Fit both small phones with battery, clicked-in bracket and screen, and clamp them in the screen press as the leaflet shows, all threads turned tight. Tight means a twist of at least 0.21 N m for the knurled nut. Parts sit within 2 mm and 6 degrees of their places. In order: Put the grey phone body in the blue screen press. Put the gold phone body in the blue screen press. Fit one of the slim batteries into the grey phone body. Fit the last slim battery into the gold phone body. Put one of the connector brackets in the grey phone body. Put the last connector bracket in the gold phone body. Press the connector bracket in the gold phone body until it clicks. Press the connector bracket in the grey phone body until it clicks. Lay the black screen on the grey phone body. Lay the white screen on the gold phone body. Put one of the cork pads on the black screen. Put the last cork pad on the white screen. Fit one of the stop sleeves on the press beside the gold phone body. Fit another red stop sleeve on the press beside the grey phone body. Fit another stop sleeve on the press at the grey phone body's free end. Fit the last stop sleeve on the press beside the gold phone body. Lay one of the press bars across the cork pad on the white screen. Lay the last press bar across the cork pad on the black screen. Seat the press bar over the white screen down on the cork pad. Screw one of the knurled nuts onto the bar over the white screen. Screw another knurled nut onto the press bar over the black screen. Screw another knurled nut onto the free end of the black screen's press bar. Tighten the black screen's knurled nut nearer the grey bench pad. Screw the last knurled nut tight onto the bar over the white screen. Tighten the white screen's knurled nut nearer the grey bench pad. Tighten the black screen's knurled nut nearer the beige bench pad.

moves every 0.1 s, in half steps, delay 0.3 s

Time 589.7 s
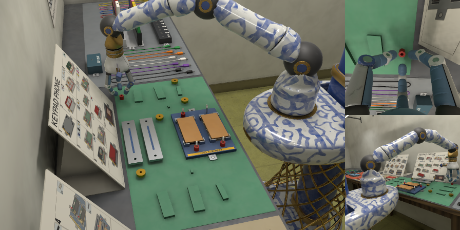C538 R448678520501600500404501528026t500479647i518510647m482510647e524593508

R501516502
R501520502
R500518500
R500514500
R500510500
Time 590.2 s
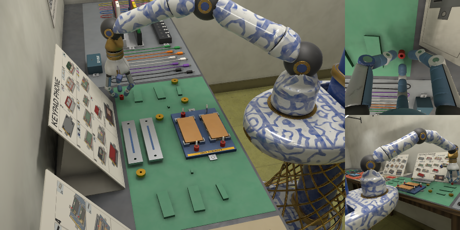C538 R448682520501600500404501528026t500479647i518510647m482510647e524594509

hold
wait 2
R500500500t500506500i495497500m504498500
hold
Rt500506500i495497500m504498500
Rt500506500i495497500m504497500
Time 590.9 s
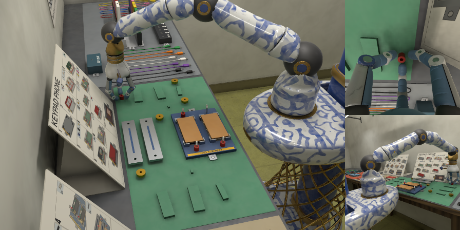C538 R448684520500600500404500528026t500479647i518510647m482510647e523595509

Rt500506500i495497500m504497500
Rt500501499i498499499m501499499
Rt500504497i494497496m505497497
Rt500507496i490494494m509495495
Ri491495495
